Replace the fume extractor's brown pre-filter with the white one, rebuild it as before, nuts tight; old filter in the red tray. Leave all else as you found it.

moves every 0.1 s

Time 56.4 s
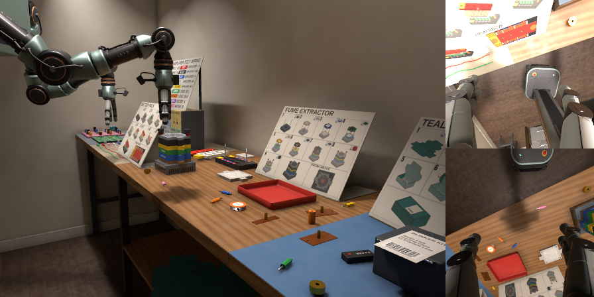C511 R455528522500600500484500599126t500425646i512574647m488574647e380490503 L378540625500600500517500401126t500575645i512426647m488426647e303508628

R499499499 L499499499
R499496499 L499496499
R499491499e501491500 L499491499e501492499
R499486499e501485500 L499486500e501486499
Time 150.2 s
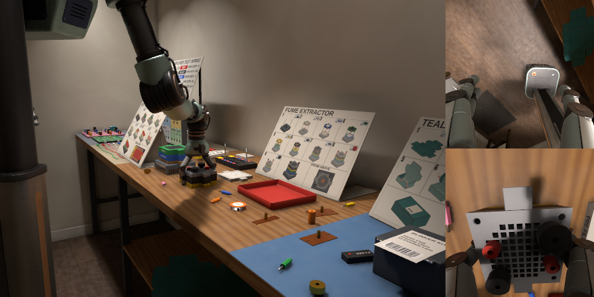C511 R477586553500600500585500552092t500446646i512556648m488556647e462507477 L311535567500600500599500487126t500575645i512426647m488426647e286504497

Rt500505500i500496500m500496500
Rt500499500i500501500m500501500
Rt500498500i500502500m500502500
Rt500497500i500503500m500503500
Rt500496500i500504500m500504500
Rt500491500i500509500m500507500
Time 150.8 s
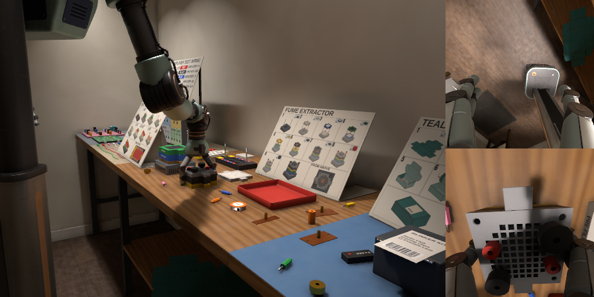C511 R477586553500600500585500552100t500442646i512559647m488559647e462507477 L311535567500600500599500487126t500575645i512426647m488426647e286504497

Ri500509500m500505500
Ri500505499
Ri500499499m500501499
R500497499
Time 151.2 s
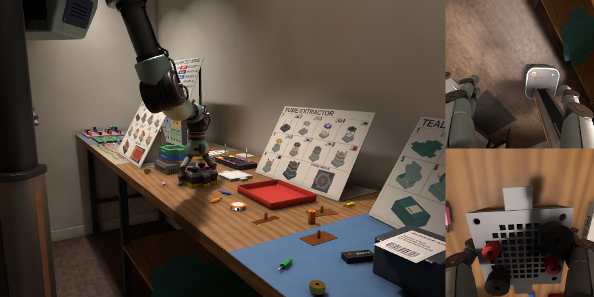C511 R477586553500600500585500552114t500434646i512566647m488564647e462507477 L311535567500600500599500487126t500575645i512426647m488426647e286504497

R500485499
R500472499t500500499m500501500
R500461499
R500455500t500497499i500503500m500504500
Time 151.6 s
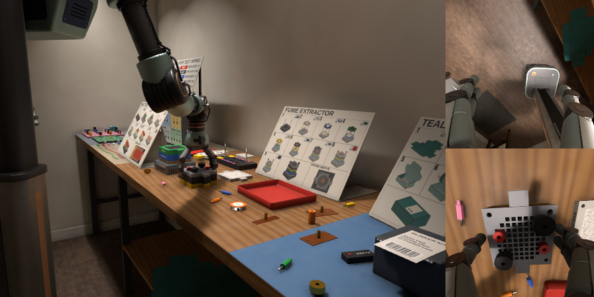C511 R477576553500600500585500552113t500434645i512565646m488565646e465506475 L311535567500600500599500487126t500575645i512426647m488426647e286504497

R499459507t500497500m500503500
R499463517i500503500
R498467528
R497467536
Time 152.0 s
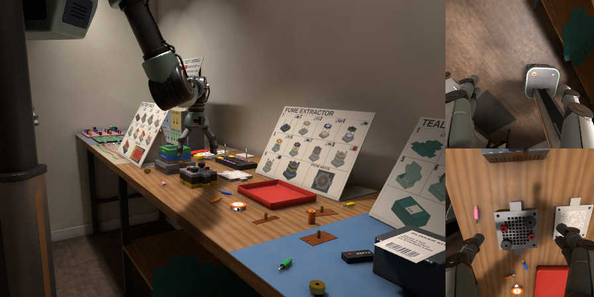C511 R477562557500600500585500552120t500431645i512568646m488568646e467505480 L311535567500600500599500487126t500575645i512426647m488426647e286504497

R495466540
R493467540
R489470541
R483473541
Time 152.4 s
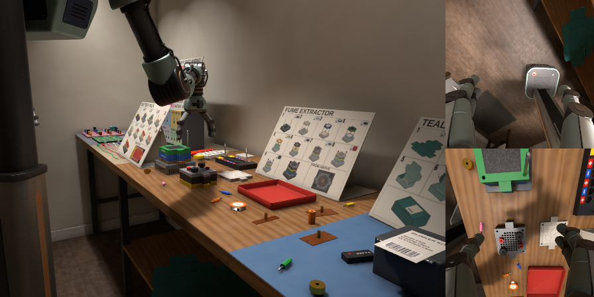C511 R475549574500600500585500552120t500431645i512568646m488568646e462503499 L311535567500600500599500487126t500575645i512426647m488426647e286504497

R476479539
R469484539
R464491535
R462495532
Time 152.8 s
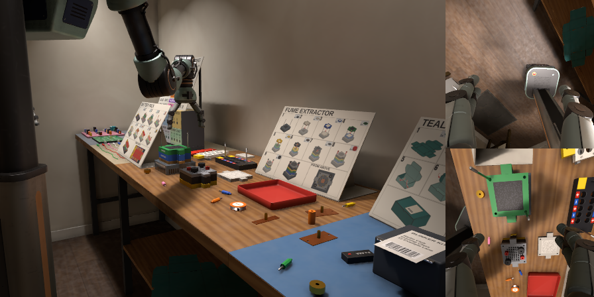C511 R462541593500600500585500552120t500431645i512568646m488568646e450499516 L311535567500600500599500487126t500575645i512426647m488426647e286504496

R466497526
R473498520
R485499511
hold
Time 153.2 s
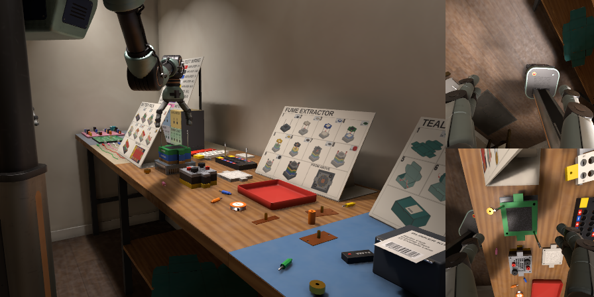C511 R450541602500600500585500552120t500431645i512568646m488568646e441495524 L311535567500600500599500487126t500575645i512426647m488426647e286504496

hold
hold
hold
R500505498t500501500i500499500m500499500
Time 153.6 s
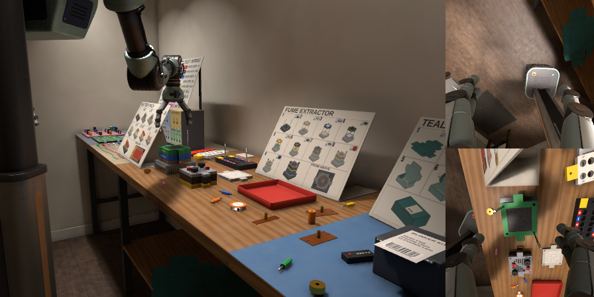C511 R450541602500600500585500552120t500431645i512568646m488568646e441495524 L311535567500600500599500487126t500575645i512426647m488426647e286504496

R499513498500499500500t500506500i500495500m500495500
R500524498i500494500m500494500
R500533498i500495500m500495500
R500540498t500502500i500497500m500497500
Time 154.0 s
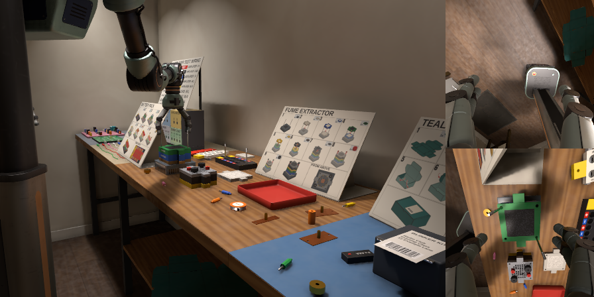C511 R450550602500600500585500553108t500437646i512562646m488562647e441496523 L311535567500600500599500487126t500575645i512426647m488426647e286504496

R500543499t500503501i500496501m500496501
R501543499t500499500i500499500m500499500
R501542499t500504501i500495501m500495501
R500535499t500500499i500501500m500501500
